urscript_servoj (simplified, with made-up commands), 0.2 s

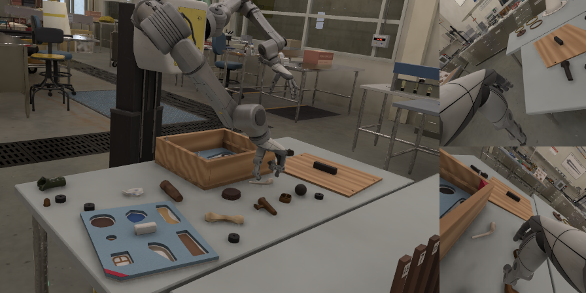R joints 70 65 -111 106 55 -8 22, 592 -245 67, 1 2 -100, 53 85 2, 39, tips 13 13 129, 16 89 130, 7 47 80, -11 44 71. L joints 70 120 -104 126 -119 20 -137, 378 483 214, 0 0 -100, -100 0 0, 104, tips 9 10 133, 25 -112 135, 6 -113 135, -11 -113 131. Torso joints 795. Base. Camera 951 -1424 529, -40 87 -30, 89 44 10
right: servoj([1.2194, 1.1391, -1.9343, 1.8516, 0.9548, -0.1328, 0.3759])
right: rq_move(159)
right: set_thumb([0.013, 0.013, 0.129])
right: set_index([0.016, 0.089, 0.130])
right: set_middle([0.007, 0.047, 0.080])
right: set_ring([-0.011, 0.044, 0.071])
left: servoj([1.2162, 2.0911, -1.8167, 2.1973, -2.0799, 0.3541, -2.3995])
left: rq_move(0)
left: set_thumb([0.009, 0.010, 0.133])
left: set_index([0.025, -0.112, 0.135])
left: set_middle([0.006, -0.113, 0.135])
left: set_ring([-0.011, -0.113, 0.131])
set_torso([0.795])
set_base([0.000, 0.000, 0.0000])

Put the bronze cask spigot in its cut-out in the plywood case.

right: servoj([1.1965, 1.1659, -1.9613, 1.7713, 0.9958, -0.0687, 0.3712])
right: set_index([0.016, 0.089, 0.131])
right: set_ring([-0.011, 0.044, 0.070])
set_base([0.000, 0.000, 0.0002])
